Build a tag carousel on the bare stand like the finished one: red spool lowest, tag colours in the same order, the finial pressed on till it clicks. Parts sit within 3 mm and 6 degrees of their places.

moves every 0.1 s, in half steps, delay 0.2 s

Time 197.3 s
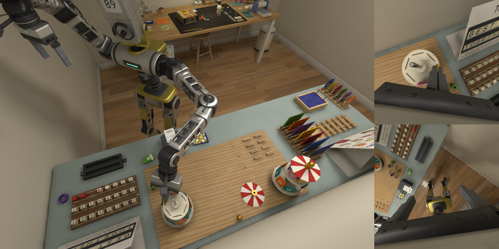C554 R377590391500600500410500544110e367570453 L474680287486586452404500528001e520637374

L500500500
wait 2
L501502499500506500500
L504504499500510500500
L504508499500508500500
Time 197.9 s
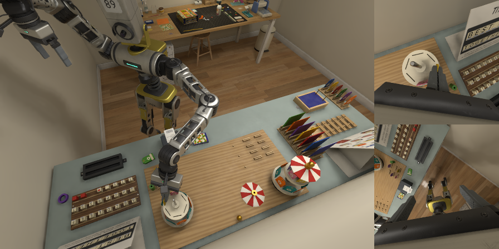C554 R377590391500600500410500544110e367570453 L474680287486586451404500528001e521637375

L501508501
L499506501
L496504501
hold
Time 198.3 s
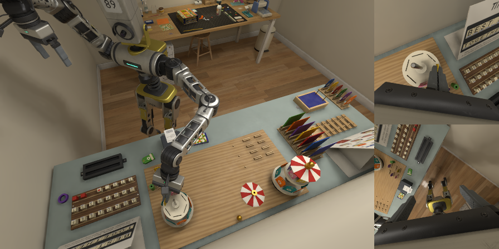C554 R377590391500600500410500544110e367570453 L475681287483586452406500533001e521637375

L496502501
L500502506503500500500
L503504508504500499500
L503504503513500496500
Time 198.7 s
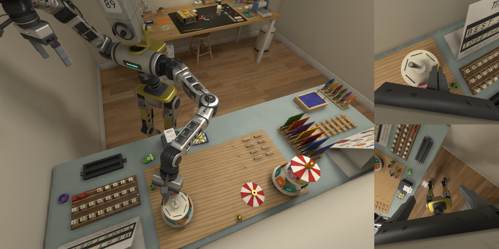C554 R377590391500600500410500544110e367570453 L474682287483586452406500533001e521638375

L500506497517500494500
L497506497513500496500
L499506499
hold
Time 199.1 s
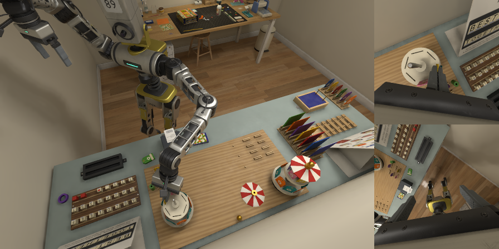C554 R377590391500600500410500544110e367570453 L475683287486590460406500533001e517637372

L500502500
hold
hold
L500504497
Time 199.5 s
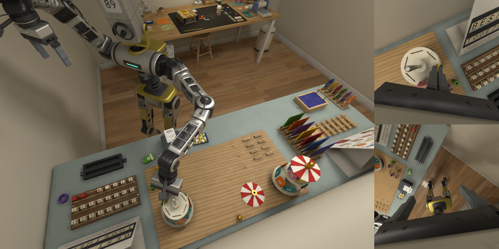C554 R377590391500600500410500544110e367570453 L475683287486591461406500533001e517637372

L499508496500502500500
L500506500500512500500
L503502508500524500500
L507500515500542500500
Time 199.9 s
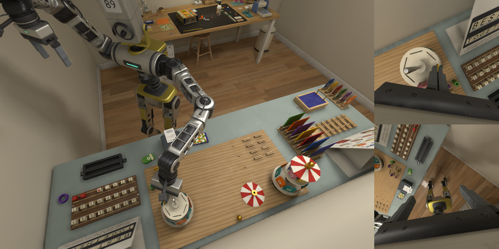C554 R377590391500600500410500544110e367570453 L474684287485591461407500537001e516638372

L510500518500556500500
L516500518500568500500
L520500520500578500500
L520502517500574500500
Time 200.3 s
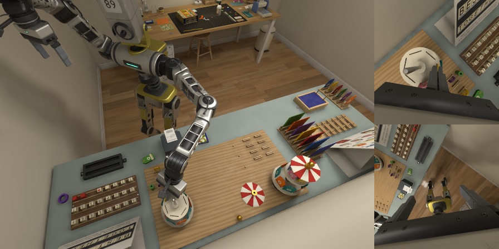C554 R377590391500600500410500544110e367570453 L476684290473591468424500565001e519638374

L517500514500564500500
L514500508500550500500
L510500504499534501500
L506500503500518500500
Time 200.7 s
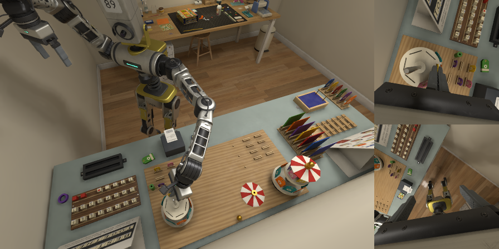C554 R377590391500600500410500544110e367570453 L480685294461591486466500594001e517639372

hold
hold
hold
L500500500500500500519
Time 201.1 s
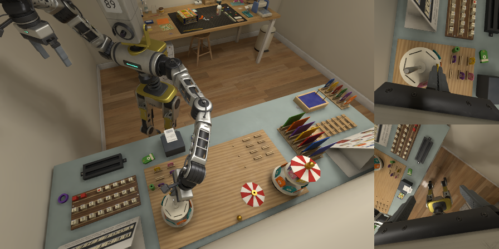C554 R377590391500600500410500544110e367570453 L481685294459591491477500597001e513639371

hold
hold
hold
L500494500
L500482500
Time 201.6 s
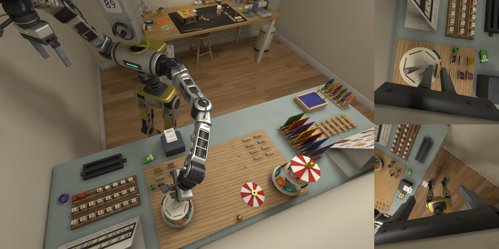C554 R377590391500600500410500544110e367570453 L481685294459591491477500597020e513639371

L497460500
L496434501500498500500
L485434513500496500500
L468460530500494500500
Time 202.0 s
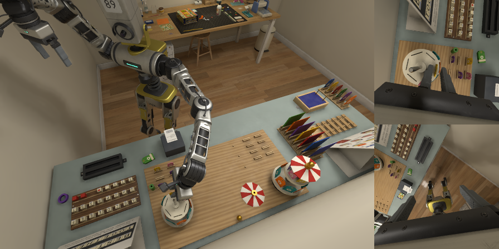C554 R377590391500600500410500544110e367570453 L481676294459591490476500597020e513636370

L460508539500494500500
L458560540500494500500e541520523
L461594537500494500500e534524522
L462608536501494501500
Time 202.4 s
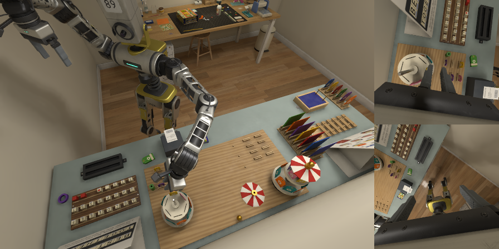C554 R377590391500600500410500544110e367570453 L473677301460591488472500596020e521637375

L465610536501496501500
L468610533500496500500
L471592527499496501500
L479564519499496501500
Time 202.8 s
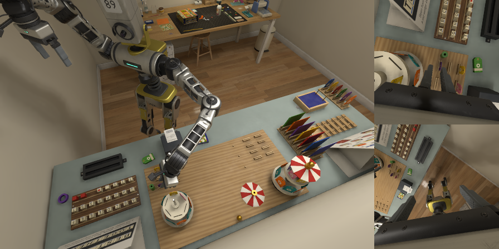C554 R377590391500600500410500544110e367570453 L465701309461591487468500595020e524643377

L489536511
L496516504
L499504501
hold
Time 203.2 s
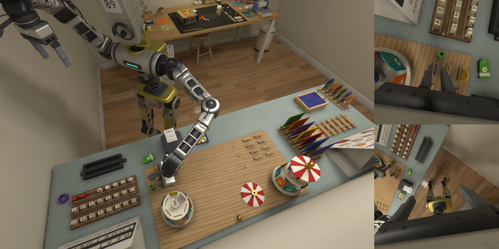C554 R377590391500600500410500544110e367570453 L462710312460591486466500594020e524646378

hold
L501506499
L501516499
L500528500
L501532499
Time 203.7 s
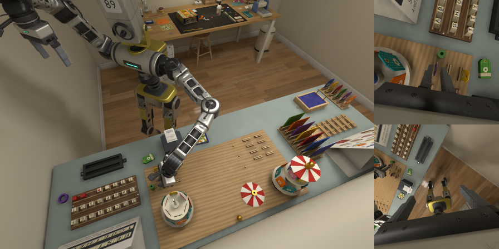C554 R377590391500600500410500544110e367570453 L462712312460591486467500594020e524647378

L501526499
L500516500
hold
hold
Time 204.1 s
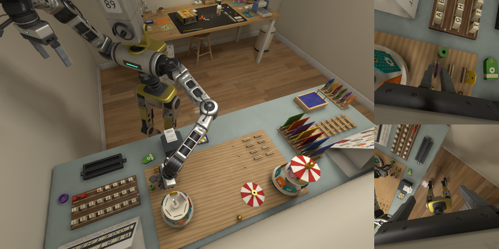C554 R377590391500600500410500544110e367570453 L462717312460591486467500594020e523649377

L500500500500500500480
hold
hold
hold
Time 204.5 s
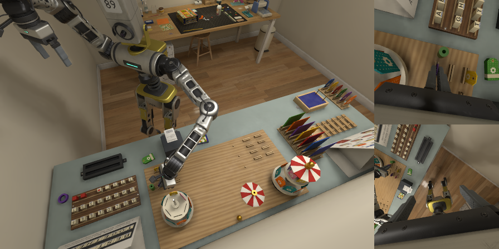C554 R377590391500600500410500544110e367570453 L462718312460591486467500594001e523649377

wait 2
L500488497500498500500
L500472494500496500500
L498442484500484503500
L498412473499468504500
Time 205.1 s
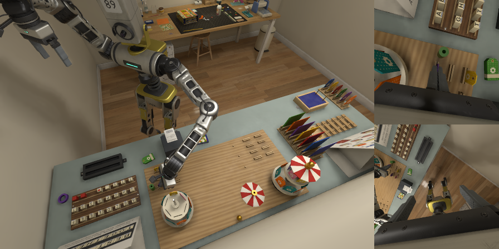C554 R377590391500600500410500544110e367570453 L462717311460591486466500594001e523649377

L497394463497456503500
L495388456497448503500
L495386453496444504500
L501396450496444504500e484460485
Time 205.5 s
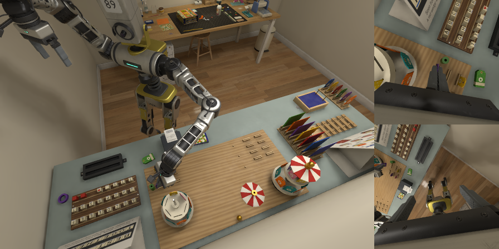C554 R378590391500600500410500544110e367570453 L462696305463590474443500582001e524642377

L523422442496444504500e481468485
L546454436494444503500
L556492448494452503500
L556518465496460501500
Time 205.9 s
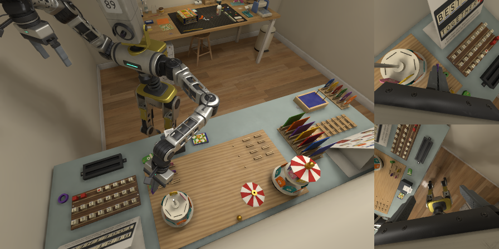C554 R377590391500600500410500544110e367571453 L463678295473588460417500555001e521636375

L538526484497474500500
L514518494
L501510499
hold
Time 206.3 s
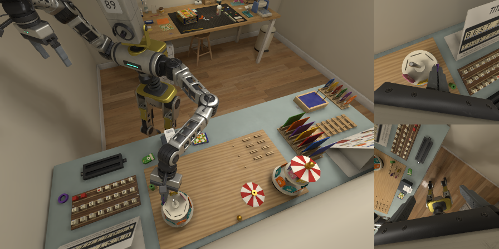C554 R378590391500600500410500544110e367571453 L474679287485586451404500528001e521637375

L499502501500500500500
hold
hold
L500504500500498500500
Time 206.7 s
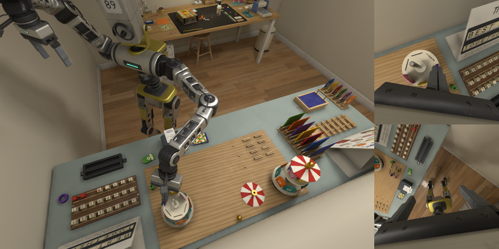C554 R377590391500600500410500544110e367571453 L474680287486586451404500528001e521637375

L500508500
hold
L501502499
hold
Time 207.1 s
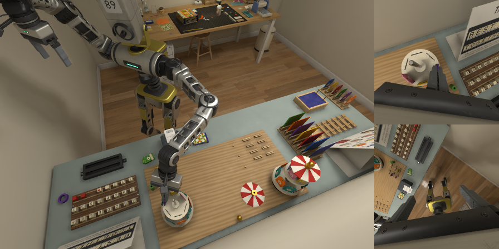C554 R377590391500600500410500544110e367571453 L474681287486586451404500527001e521637375

L503502500
L503502503501500499500
L501504504504500499500
L499504501511500497500
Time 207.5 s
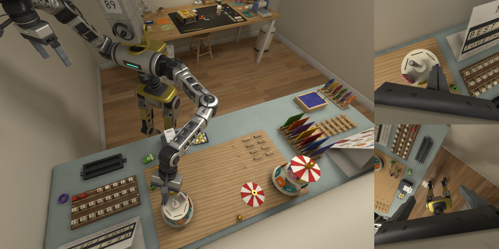C554 R377590391500600500410500544110e367571453 L475682287486586451404500527001e521637375

L500504497517500494500
L499506496513500496500
L499506499
L500504500
